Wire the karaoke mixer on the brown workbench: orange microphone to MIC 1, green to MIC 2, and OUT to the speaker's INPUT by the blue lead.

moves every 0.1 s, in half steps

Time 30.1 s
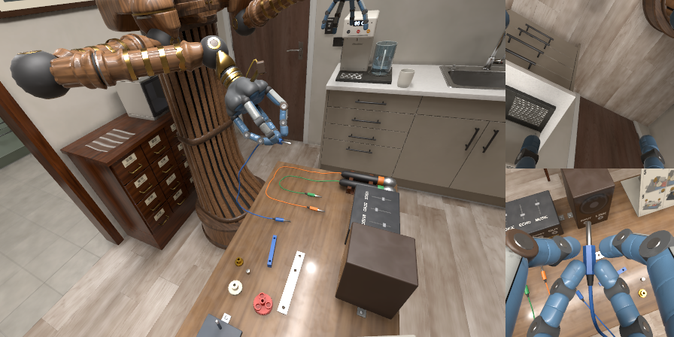C539 R507587382552569450416551483021t500473679i527500679m507513676r487494676e371532392 L614557592500600500437500422196t500610679i610500679m500390679r390500679e555503509

R484596522504484507500
R490596520504484507500e491524503
R496598520506482506500e500498500
R501596523506482504500e515480495
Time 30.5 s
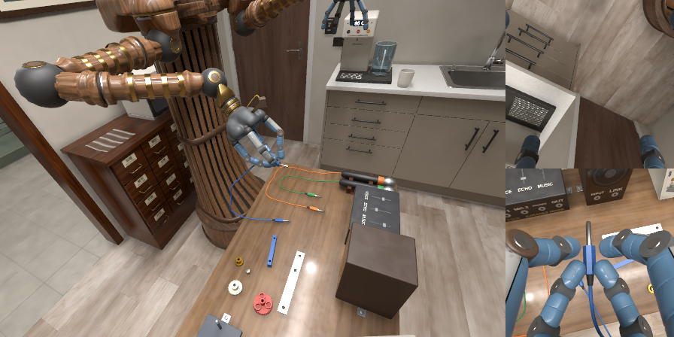C539 R506609386555573459417548473021t500473679i527500679m507513676r487494676e367538393 L614557592500600500437500422196t500610679i610500679m500390679r390500679e555504509

R508596525503484503500e532482487
R513596525503484503500e539502485
R520594527503486503500e537540485 Le499502498
R524592528503488501500
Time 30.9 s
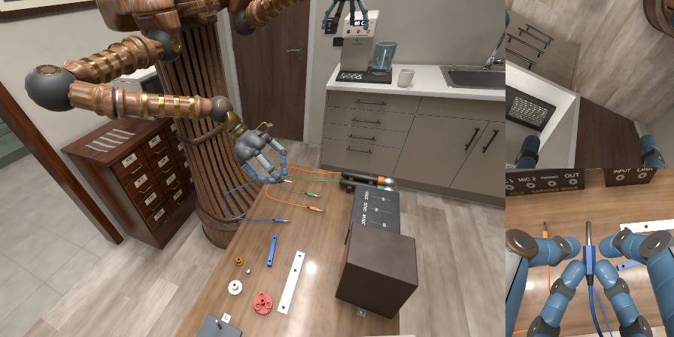C539 R510631392558575467419547465021t500473679i527500679m507513676r487494676e373541390 L614557592500600500437500422196t500610679i610500679m500390679r390500679e555503509

R529592528500490500500
R532588527500490500500
R541586522500490500500e549576496
R550584510500492500500e552574497
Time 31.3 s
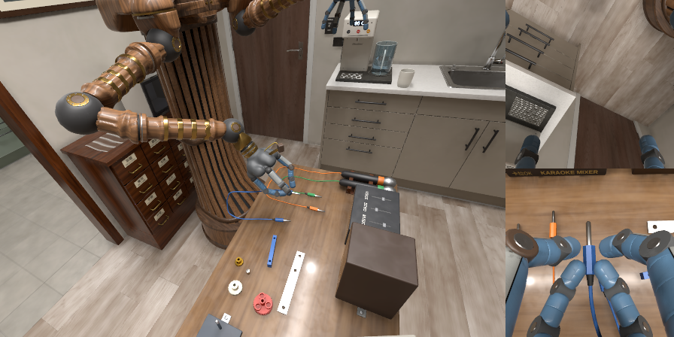C539 R518652396560575471422547459021t500473679i527500679m507513676r487494676e382557389 L614557592500600500437500422196t500610679i610500679m500390679r390500679e555503508

R560578496
R569570485500498500500
R573562477
R573556473e593520494
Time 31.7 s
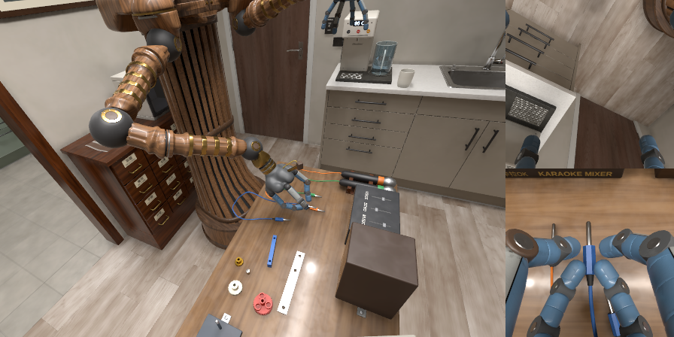C539 R534668392560575473422547458021t500473679i527500679m507513676r487494676e397569389 L614557592500600500437500422196t500610679i610500679m500390679r390500679e555503509

R567550473e589510495
R557546476e573522503
R540540482e551530508
R527532487e537528509
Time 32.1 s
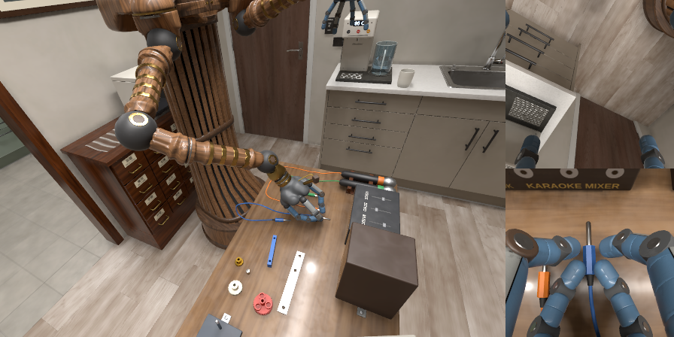C539 R545679388560575473422547458021t500473679i527500679m507513676r487494676e412573389 L614557592500600500437500422196t500610679i610500679m500390679r390500679e555503509

R518526492e526522508
R513522495e522520507
R509516497e517518507
R506510498e514510504
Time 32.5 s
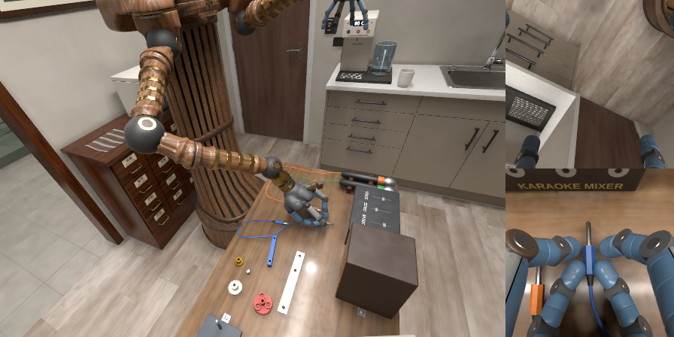C539 R548683387560575473422547458021t500473679i527500679m507513676r487494676e416578390 L614557592500600500437500422196t500610679i610500679m500390679r390500679e555503509

R504504499e511504502
Re509502501
hold
hold
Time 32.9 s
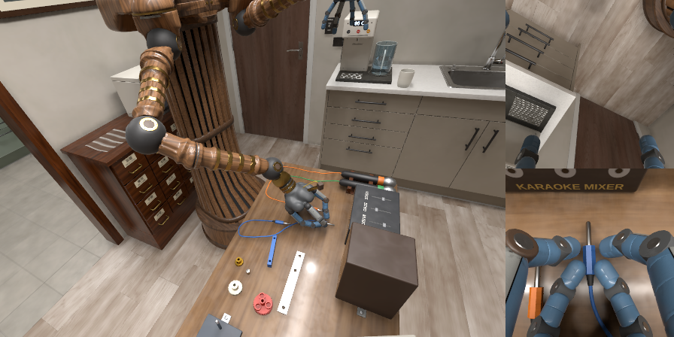C539 R548684386560575472422547458021t500473679i527500679m507513676r487494676e417578391 L614557592500600500437500422196t500610679i610500679m500390679r390500679e555503509

Rm500506500r494500500
hold
Rm500506500r494500500
Rm500506500r494500500
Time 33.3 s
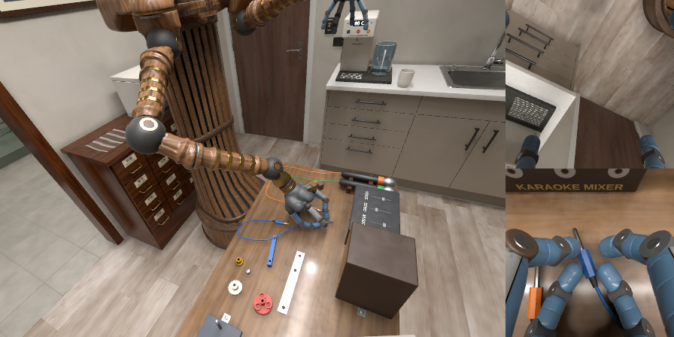C539 R548684386560575472422547458026t500473679i527500679m507519676r481494676e417578391 L614557592500600500437500422196t500610679i610500679m500390679r390500679e555503509

Rm497507501r493503501
Rm495504502r496504502
Rr499505502
Rm492498502r503507501
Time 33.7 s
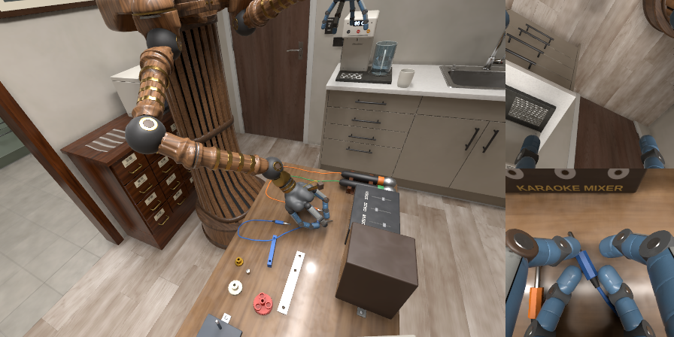C539 R548684386560575472423547458030t500473679i527500679m504522677r478497677e417578391 L614557592500600500437500422196t500610679i610500679m500390679r390500679e555503509

Rm490497501r505510500
Rm490498501r504510500
Rm490500501r502509501
Rm490502501r500508501
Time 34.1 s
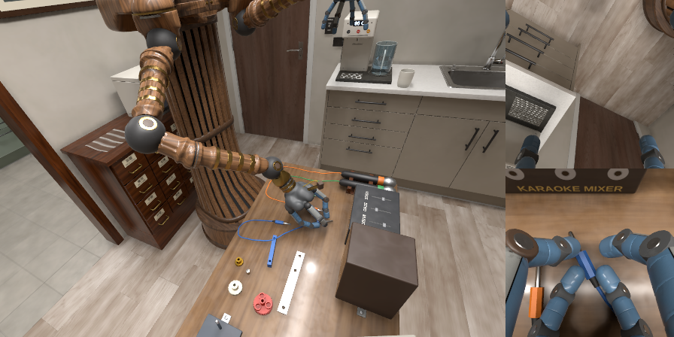C539 R548683386560575472423547458029t500473679i527500679m502521678r479499678e417578391 L614557592500600500437500422196t500610679i610500679m500390679r390500679e555503509

Rm493507501r494507500
Rm494506500r494506500
hold
Rm495506500r494504500
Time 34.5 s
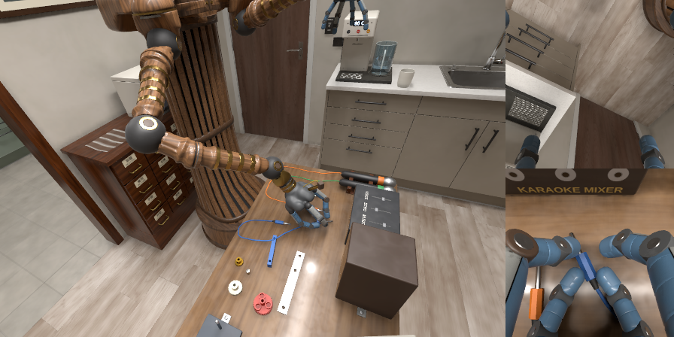C539 R549683386561575472423547458031t500473679i527500679m501523677r478500677e417578390 L614558592500600500437500422196t500610679i610500679m500390679r390500679e555503509

Rm496508501r494503500
Rm497510503r494503500
hold
hold
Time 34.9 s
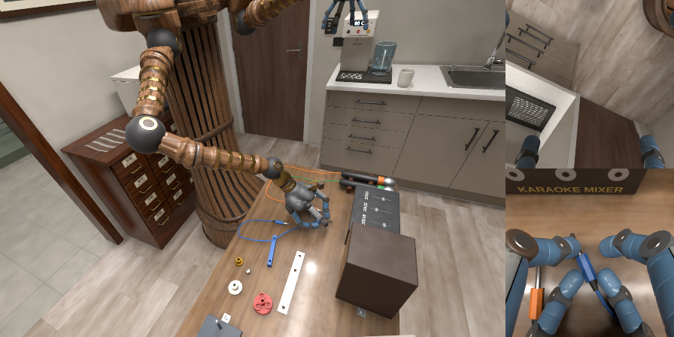C539 R549683386561575472423547458032t500473679i527500679m501524676r476501675e417578390 L614557592500600500437500422196t500610679i610500679m500390679r390500679e555503509

hold
hold
hold
R493484504t500504500i496500500m499501503r496499504
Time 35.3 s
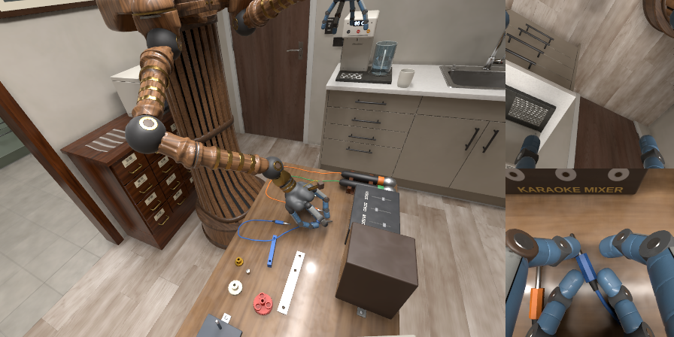C539 R549683386560575472422547458033t500473679i527500679m501525677r475501675e417578391 L614557592500600500437500422196t500610679i610500679m500390679r390500679e555503509

R488462508
R484442516m500497501r500498503
R476434529m500496500r503499501
R462448557r505500500
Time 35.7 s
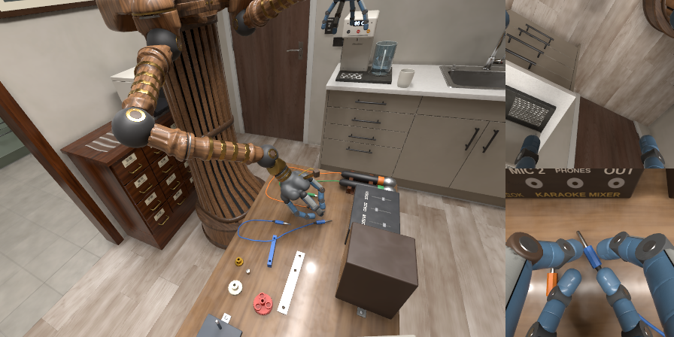C539 R544671391561575472422547458028t500477679i524500679m500524679r473500679e413570388 L614557592500600500437500422196t500610679i610500679m500390679r390500679e555503509

R453470579e459510503
R454486581e465528510
R459492573e475524508
R467494558498500501500e486518507
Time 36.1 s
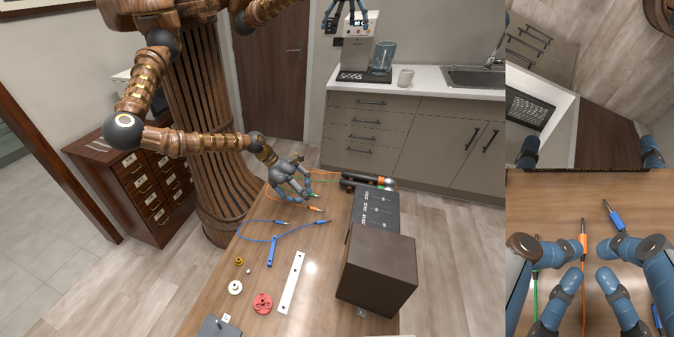C539 R535668406561575472423547458027t500477679i523500679m500523679r476500679e404573389 L614557592500600500437500422196t500610679i610500679m500390679r390500679e555503509

R475496544e491514505
R488496525500500500500e499506503
Re506500500
hold
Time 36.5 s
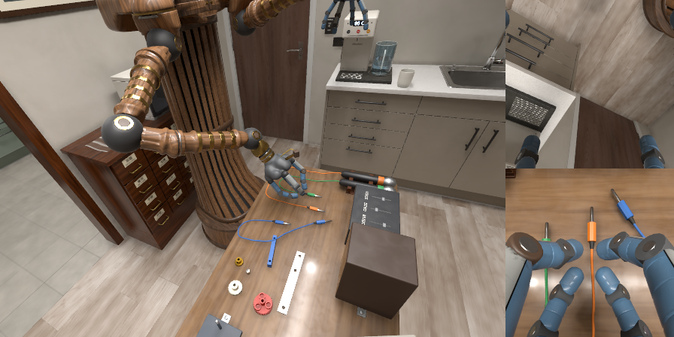C539 R532667411561574472423547458027t500477679i523500679m500523679r477500679e402575390 L614557592500600500437500422196t500610679i610500679m500390679r390500679e555503509

R499500503
R502500499
R518512492
R538524481
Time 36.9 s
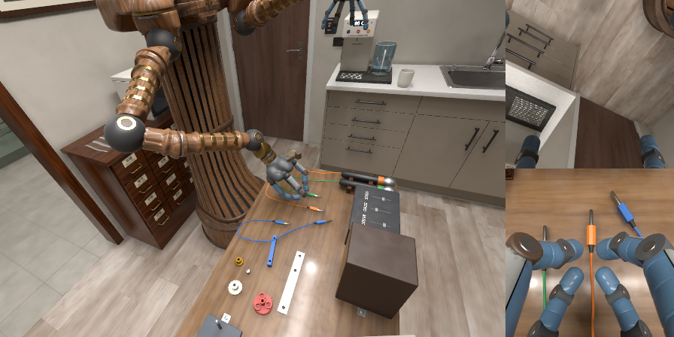C539 R535669410560575472422547458027t500477679i523500679m500523679r477500679e404575390 L614557592500600500437500422196t500610679i610500679m500390679r390500679e555503509

R549532475
R550534472
R536534481e535526509
R520532491
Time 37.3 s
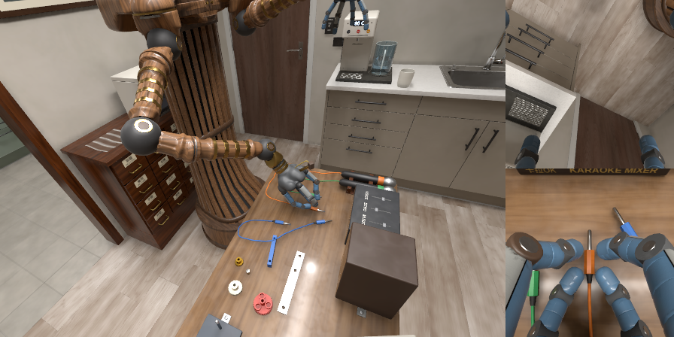C539 R544677404560575472422547458027t500477679i523500679m500523679r477500679e413579391 L614558592500600500437500422196t500610679i610500679m500390679r390500679e555503509

R508528497
R502524499
R502520499
R503516501
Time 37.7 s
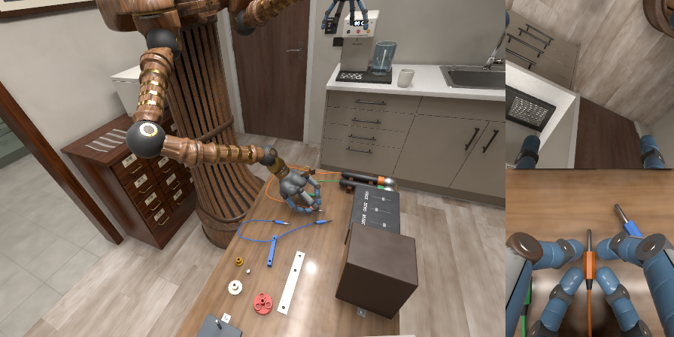C539 R545683404561575472423547458027t500477679i523500679m500523679r477500679e415583392 L614557592500600500437500422196t500610679i610500679m500390679r390500679e555503509

hold
hold
hold
R498506501t500505500i495500500r503501501
R498510501
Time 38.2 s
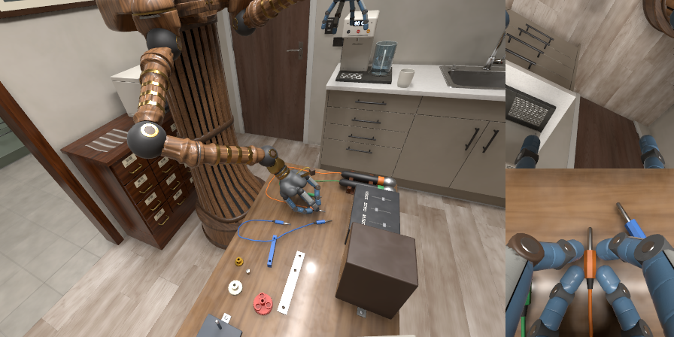C539 R545683404561575472423547458024t500478679i523500679m502521678r479499678e415584393 L614557592500600500437500422196t500610679i610500679m500390679r390500679e555503509

Rt500506500i495500500r497501501
Rt500501499i499500499m497501501r499502500
R502506499t500505496i492500495m497493497r507502496
Rt500512493i482500489m497484491r518503491
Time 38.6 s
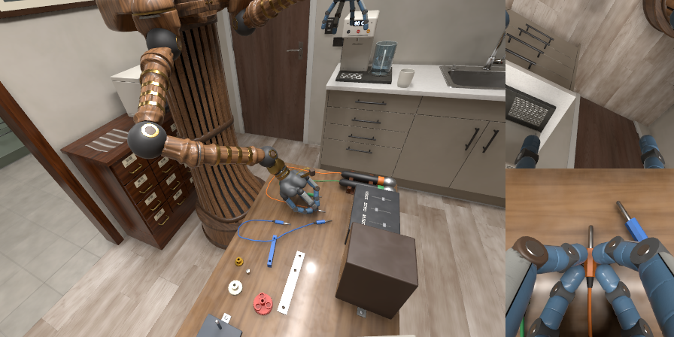C539 R545684404560575472422547458013t500485677i515500676m504518676r483497677e415584393 L614557592500600500437500422196t500610679i610500679m500390679r390500679e555503509

Rt500518488i473500482m497474483r527503483
Rt500496500i502500500m496494499r506504499
Rt500487503i508500502m493488492r513506492
Rt500485504m492487492
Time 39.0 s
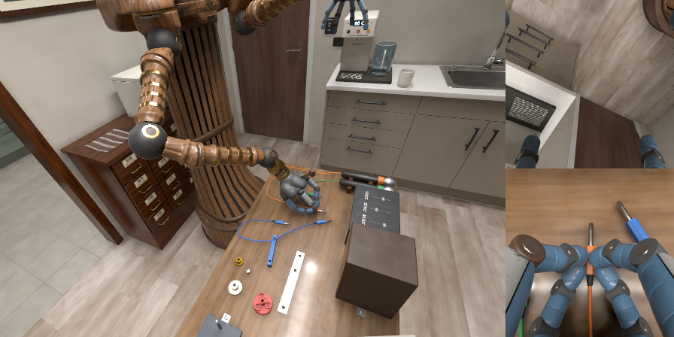C539 R545685404561575472423547458012t500484675i513500674m505516676r485495676e415585393 L614557592500600500437500422196t500610679i610500679m500390679r390500679e555503509

Rt500489504i509500504
Ri510500504m492489493r511508494
Ri509500503
hold
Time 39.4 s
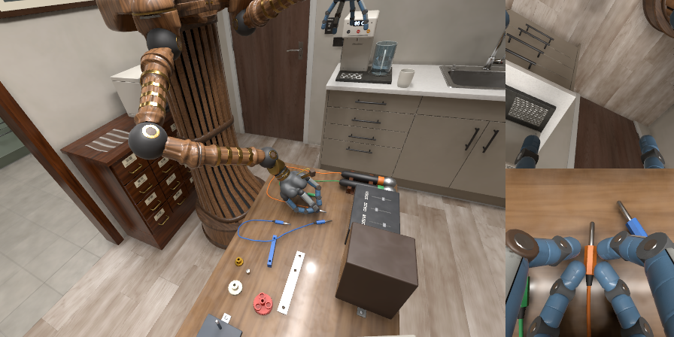C539 R546685404560575472423547458022t500473679i525500679m505514675r486494676e415585393 L614557592500600500437500422196t500610679i610500679m500390679r390500679e555503509

hold
hold
hold
R504484505
R511470509501498502500
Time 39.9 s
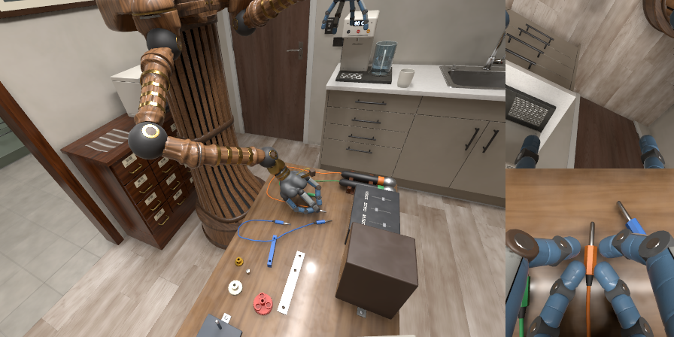C539 R546684404561574472423547458022t500473679i527500679m505514675r486494676e415584393 L614557592500600500437500422196t500610679i610500679m500390679r390500679e555503509

R524462515
R535462522501496504500
R551474531504496505500e567478498
R563486536504496505500e577494508
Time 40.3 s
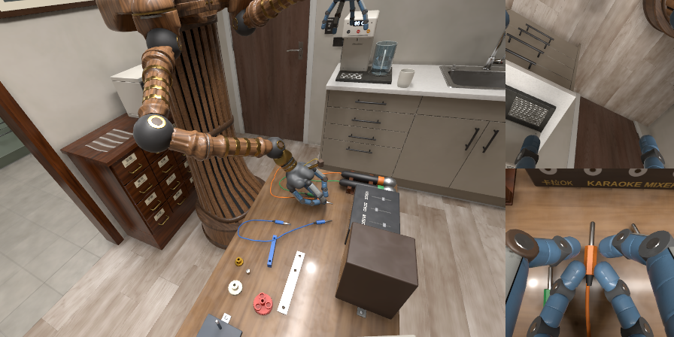C539 R554677408559576475422546457022t500473679i527500679m505514675r486494676e425577391 L614557592500600500437500422196t500610679i610500679m500390679r390500679e555503509

R561494536501496504500e575496510
R553492531501496502500e567494511
R540494524501498502500
R529496517501498502500
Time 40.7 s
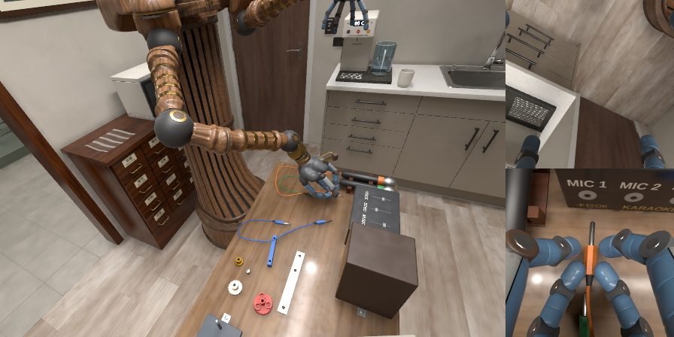C539 R566676415558578477422544455022t500473679i527500679m505514675r486494676e438576393 L614558592500600500437500422196t500610679i610500679m500390679r390500679e555503509

R516496509
hold
hold
hold
R500500500
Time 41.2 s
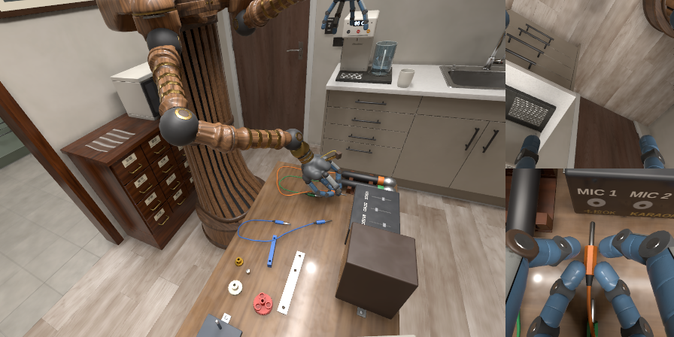C539 R568676416557579477422544455022t500473679i527500679m505514675r486494676e441576394 L614557592500600500437500422196t500610679i610500679m500390679r390500679e555503509

R503502497499500498500
R505502496499500496500
R506500494499500496500
R506500494499500496500
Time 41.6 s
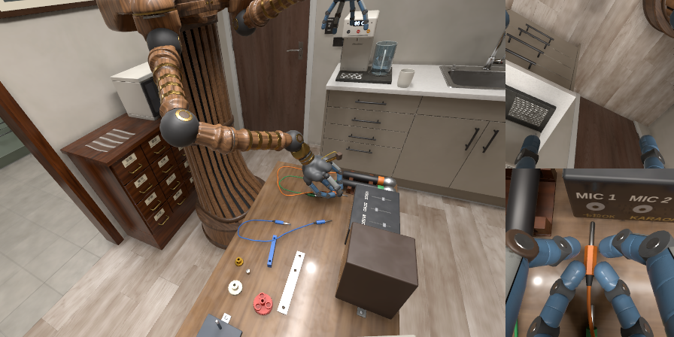C539 R569676415559578477423545455022t500473679i527500679m505514675r486494676e441577394 L614558592500600500437500422196t500610679i610500679m500390679r390500679e555503509

R507500496499500496500
R508498497
R508496497
R508498497
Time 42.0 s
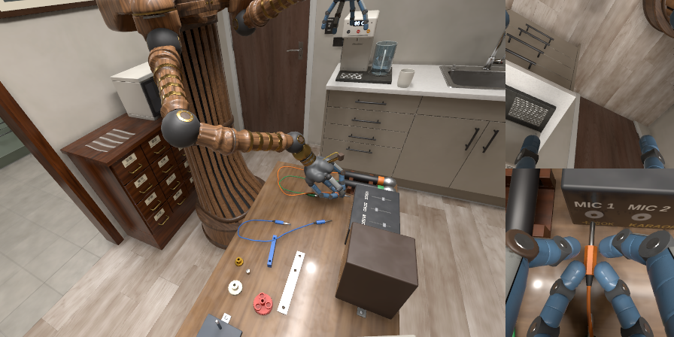C539 R571676414560576477424546454022t500473679i527500679m505514675r486494676e441578395 L614557592500600500437500422196t500610679i610500679m500390679r390500679e555503509

R507498496
R507498496
R508498497
R508498497
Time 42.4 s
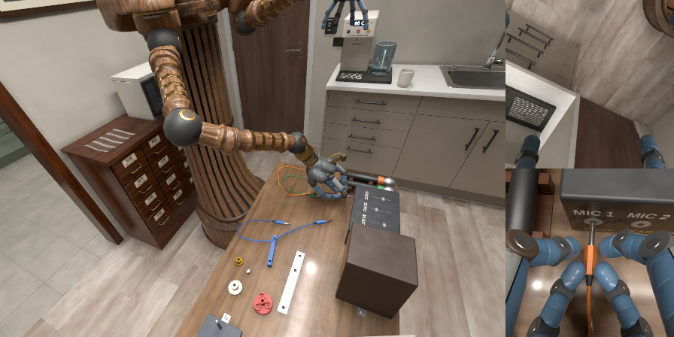C539 R573676413560576477424546454022t500473679i527500679m505514675r486494676e443577395 L614557592500600500437500422196t500610679i610500679m500390679r390500679e555503509

R507496496
R508496497
R508496497
R508498497
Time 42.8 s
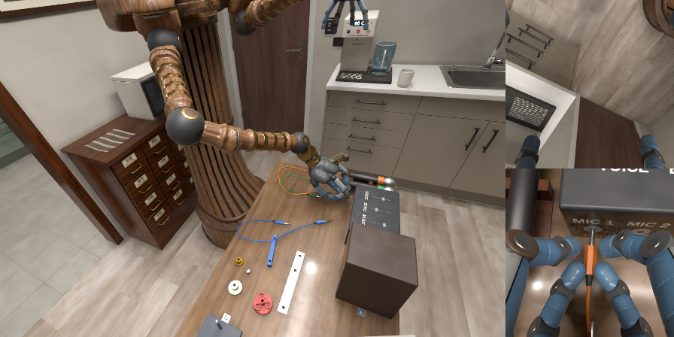C539 R575676412560576477424546454022t500473679i527500679m505514675r486494676e445577395 L614557592500600500437500422196t500610679i610500679m500390679r390500679e555503509

R508498497
R509498497
R509498495
hold
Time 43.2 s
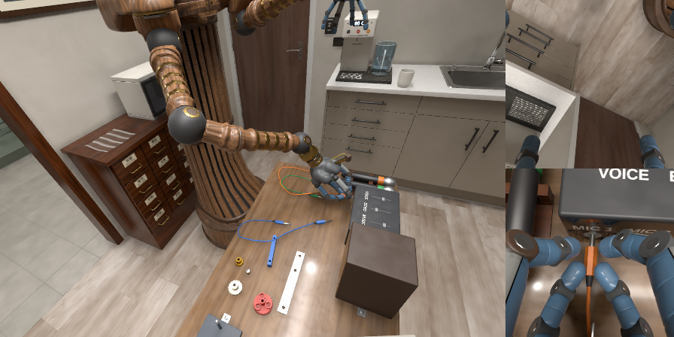C539 R577676411560577477424546454023t500473679i527500679m505515675r486495676e446576396 L614557592500600500437500422196t500610679i610500679m500390679r390500679e555503509

hold
hold
Rm495493496r507505496
Rm500506500r494500500
hold
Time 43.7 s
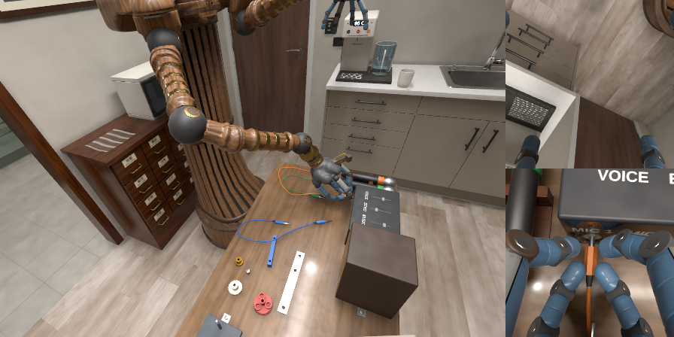C539 R577676411560576477424546454024t500473679i527500679m505516675r484495676e447576396 L614557592500600500437500422196t500610679i610500679m500390679r390500679e555503509

Rm500506500r494500500
Rm500506500r494500500
Rm498507501r493502501
Rm497504503r495503502
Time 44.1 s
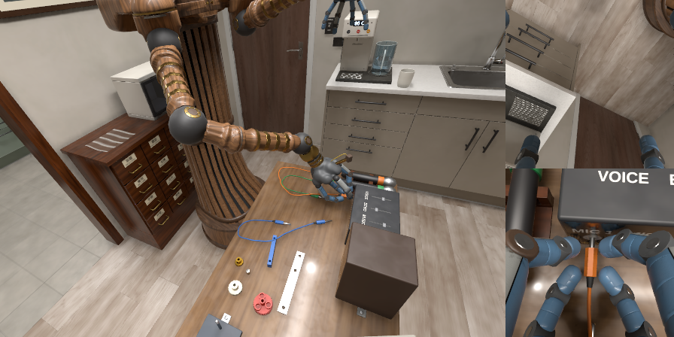C539 R577676411560576477424546454032t500473679i527500679m504524675r477495676e447576396 L614558592500600500437500422196t500610679i610500679m500390679r390500679e555503509

Rm496500502r498504503
hold
Rm498499502r501502501
hold
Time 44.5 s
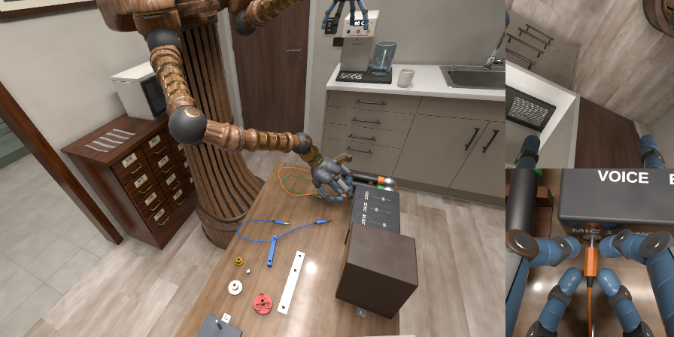C539 R577676411560576477424546454033t500473679i527500679m500525679r475500679e447576396 L614557592500600500437500422196t500610679i610500679m500390679r390500679e555503509

hold
hold
R491498505497502499500
R486498507497506497500
R484498508497508497500
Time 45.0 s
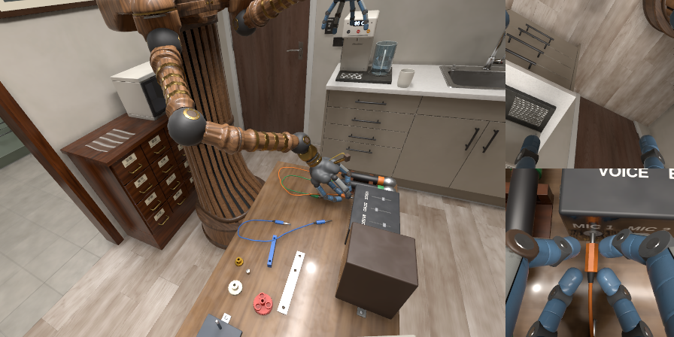C539 R576676412560576475423546455033t500473679i527500679m500525679r475500679e445578396 L614558592500600500437500422196t500610679i610500679m500390679r390500679e555503509

R485498505499508496500
R491498505
hold
R498498501
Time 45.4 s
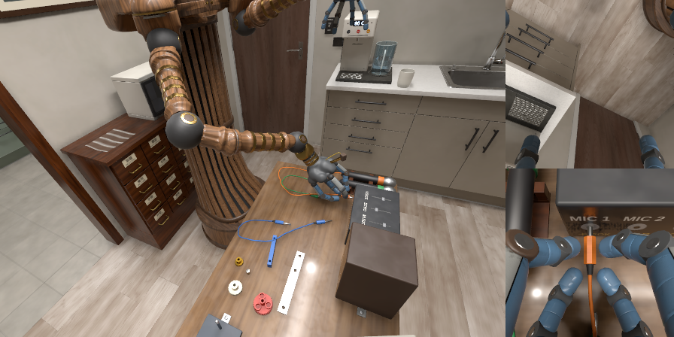C539 R574676412561574472423547458033t500473679i527500679m500525679r475500679e443580396 L614557592500600500437500422196t500610679i610500679m500390679r390500679e555503509

hold
Rm500494500r506500500
hold
Rm500494500r506500500
Rm500494500r506500500
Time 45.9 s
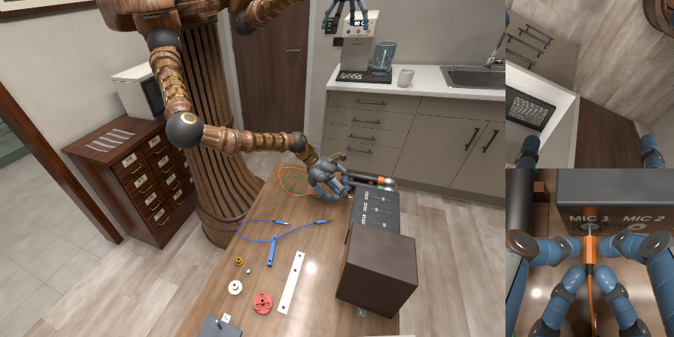C539 R574676412561574472423547458028t500473679i527500679m500521679r480500679e443580396 L614557592500600500437500422196t500610679i610500679m500390679r390500679e555503509

Rm500494500r506500500
Rm500494499r506500499
Rm500494499r506500499
Rm500494499r506501499
Rm499494499r506502499
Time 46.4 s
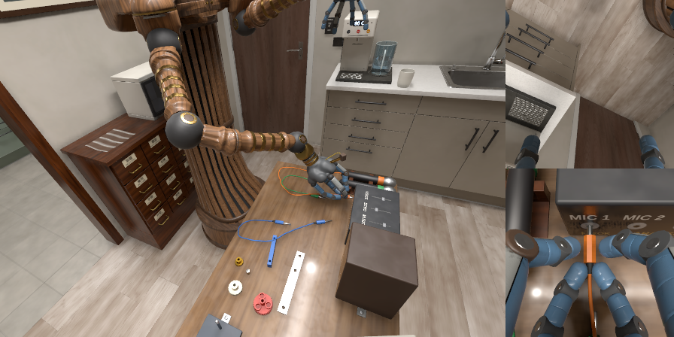C539 R574676412561575472423547458023t500473679i527500679m501516680r484499680e443580396 L614557592500600500437500422196t500610679i610500679m500390679r390500679e555503509

Rm498493499r506503499
Rm497492497r508503498
Rr510504496
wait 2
R506498498
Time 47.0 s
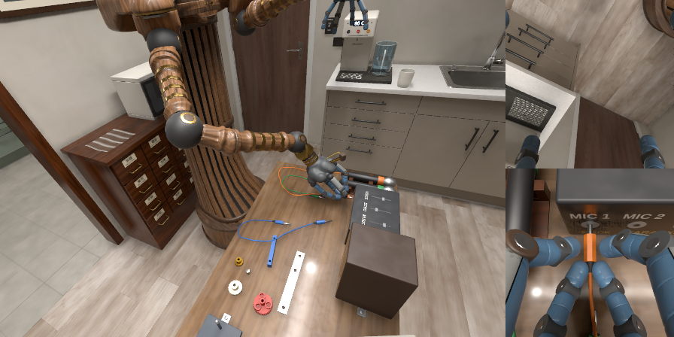C539 R574676413560575472422547458023t500473679i527500679m501515682r486499681e443580396 L614557592500600500437500422196t500610679i610500679m500390679r390500679e555503509

R511494496
R513492494
R514494493e513504506
R516496492
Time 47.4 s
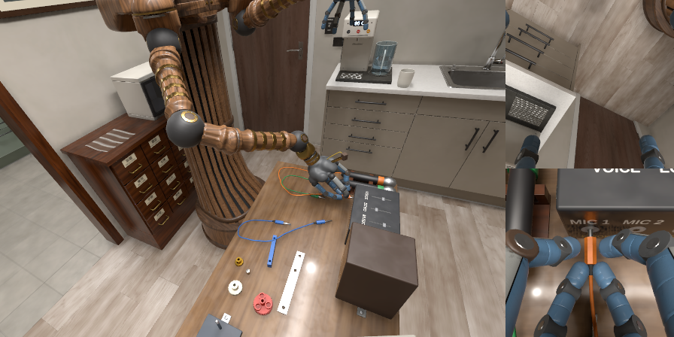C539 R575675412560575472422547458025t500473679i527500679m500517682r485501682e444580396 L614557592500600500437500422196t500610679i610500679m500390679r390500679e555503509

R516496492m498490495
R518496490m499489495r511501495
R520498489m498489495r511501495
R516498492r510502495
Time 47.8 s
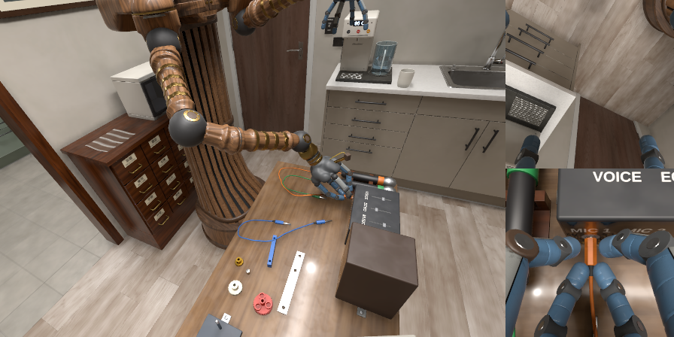C539 R577675411560575472422547458025t500473679i527500679m500518683r485501682e446579397 L614557592500600500437500422196t500610679i610500679m500390679r390500679e555503509

R514496493
hold
R513498494
hold
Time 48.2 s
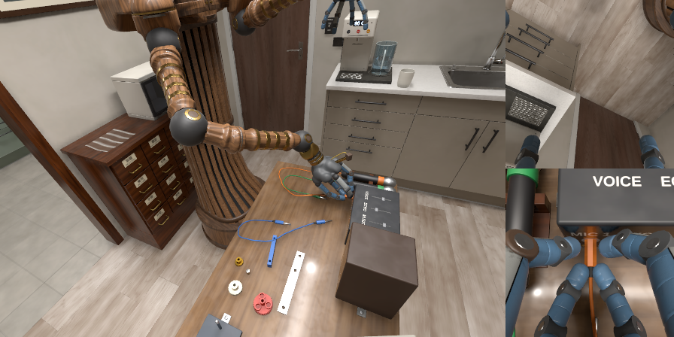C539 R578675411560575472422547458026t500473679i527500679m499519683r483503682e447579397 L614557592500600500437500422196t500610679i610500679m500390679r390500679e555503508

hold
R503502497497500499500
R496504501
R493506504500500500500
R489504506m496491496r509504496
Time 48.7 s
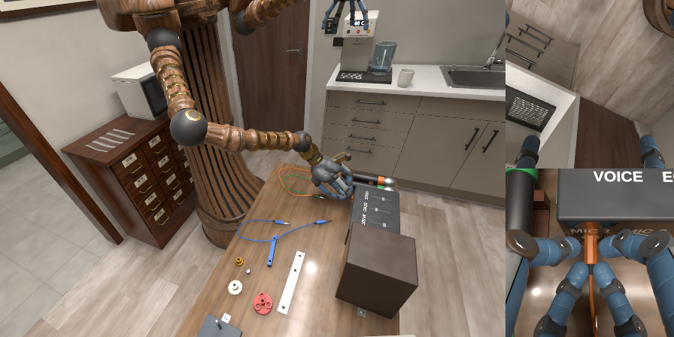C539 R577676411559576472422546458023t500473679i527500679m502516682r486500681e446579397 L614558592500600500437500422196t500610679i610500679m500390679r390500679e555503509

R489502506
hold
hold
hold
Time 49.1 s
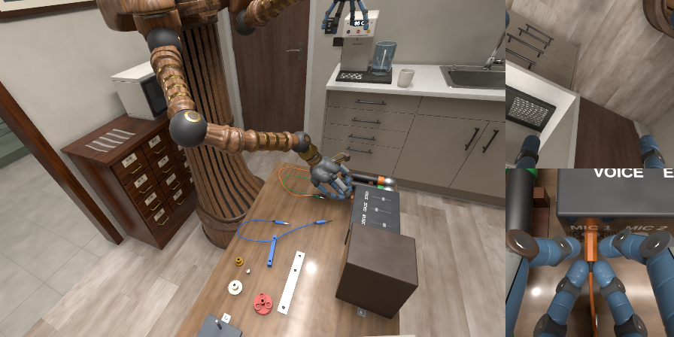C539 R577676411560575472422546458022t500473679i527500679m503514681r488498681e446580397 L614558592500600500437500422196t500610679i610500679m500390679r390500679e555503509

Rm500503500r494500501
Rm500506501
hold
Rr494500501
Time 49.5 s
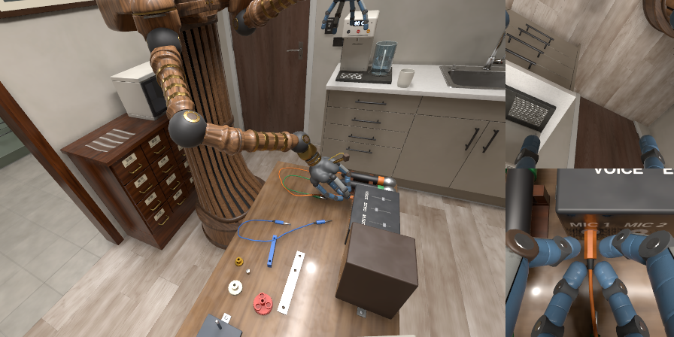C539 R576676412560575472422546458026t500473679i527500679m503519682r483498681e445580397 L614557592500600500437500422196t500610679i610500679m500390679r390500679e555503509

Rm498504500r494501501
Rm498505500r494501500
Rm498505500r495501500
Rm499503499r497501499
